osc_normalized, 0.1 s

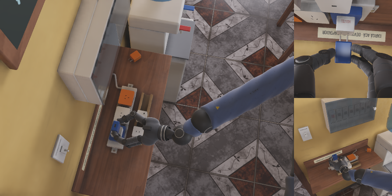R 764 -177 1008, 84 42 -35, -45 89 0, 36, tips 0 -29 176, 15 29 177, -15 29 178. Base. Camera 463 4 2210, 23 -27 -93, -78 -63 -1

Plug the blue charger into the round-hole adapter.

[-0.002, 0.003, -0.004, 0.002, 0.001, 0.013, 0.73, 0.000, 0.000, 0.000, 0.000, 0.000, 0.000, 0.000, 0.000, 0.000, 0.000, 0.000, 0.000]
